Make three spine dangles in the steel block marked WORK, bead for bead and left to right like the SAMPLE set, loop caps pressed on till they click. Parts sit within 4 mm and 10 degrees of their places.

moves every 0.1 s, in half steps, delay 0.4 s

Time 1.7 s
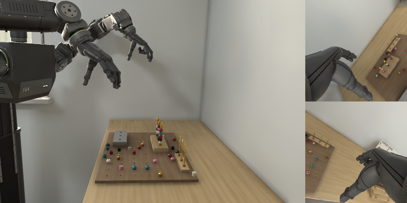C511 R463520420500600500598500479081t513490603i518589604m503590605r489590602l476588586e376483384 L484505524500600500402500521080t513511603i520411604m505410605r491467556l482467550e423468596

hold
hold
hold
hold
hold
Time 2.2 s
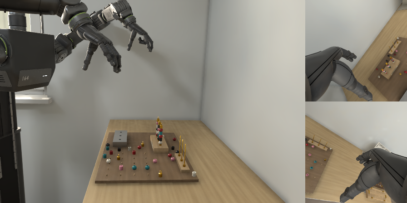C511 R463510420500600500598500479081t513490603i518589604m503590605r489590602l476588586e376472384 L484494524500600500402500521080t513511603i520411604m505410605r491467556l482467550e423457596

R496498502
hold
L498498502 B502496501
L498498502 B505487504
B510475507
B515464511
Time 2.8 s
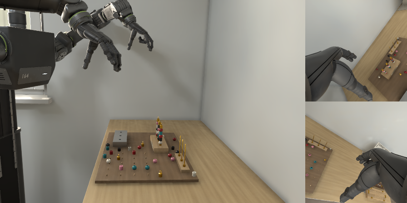C511 R463510420500600500598500479081t513490603i518589604m503590605r489590602l476588586e376470384 L484494524500600500402500521080t513511603i520411604m505410605r491467556l482467550e423455596

B520454513
B523446516
B526441517
B527439518
B527439518
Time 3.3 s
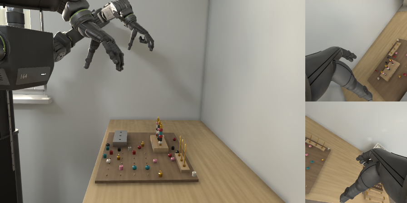C511 R466509414500600500598500480081t513490603i518589604m503590605r489590602l476588586e380470375 L485494519500600499402500520080t513511603i520411604m505410605r491467556l482467550e423455588

B525441518
B523446516
B520453514
B516462511
B511472508
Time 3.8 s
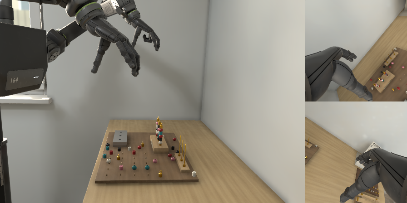C511 R479510388500600500599500486081t513490603i518589604m503590605r489590602l476588586e395470345 L491494494500600500401500514080t513511603i520411604m505410605r491467556l482467550e425455561

B506485504
hold
hold
hold
hold
